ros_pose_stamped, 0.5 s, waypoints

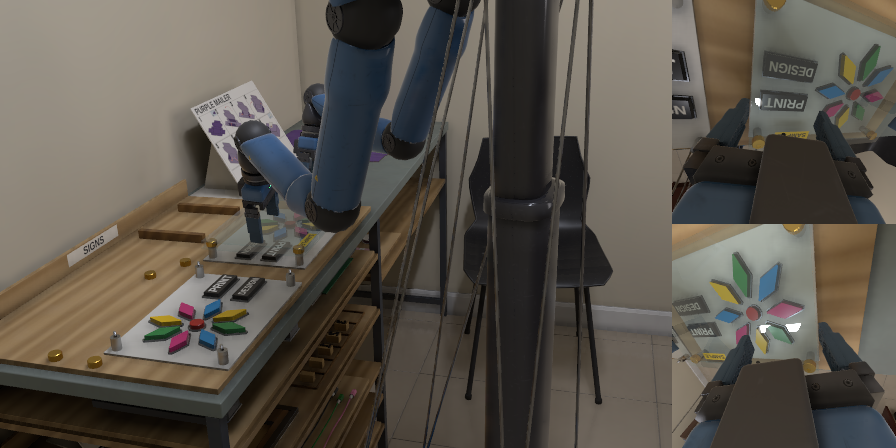R 518 -356 920, 5 28 -96, 14 -95 -27, 94. L 480 -77 920, 12 -26 -96, 14 -95 27, 94. Base. Camera -429 1335 1533, 43 -83 -35, -90 -44 -5
right_pose: {position: {x: 0.5180, y: -0.3558, z: 0.9199}, orientation: {x: -0.987, y: -0.064, z: -0.036, w: 0.142}}
right_gripper: {position: 0.0940}
left_pose: {position: {x: 0.4802, y: -0.0775, z: 0.9201}, orientation: {x: 0.987, y: 0.076, z: 0.052, w: 0.135}}
left_gripper: {position: 0.0940}
base: {forward: 0.0000, left: 0.0000, turn_left: 0.000}

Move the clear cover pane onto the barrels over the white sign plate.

right_pose: {position: {x: 0.5177, y: -0.3554, z: 0.8980}, orientation: {x: -0.987, y: -0.064, z: -0.036, w: 0.142}}
left_pose: {position: {x: 0.4780, y: -0.0765, z: 0.8981}, orientation: {x: 0.987, y: 0.076, z: 0.052, w: 0.135}}
base: {forward: 0.0002, left: -0.0006, turn_left: 0.000}
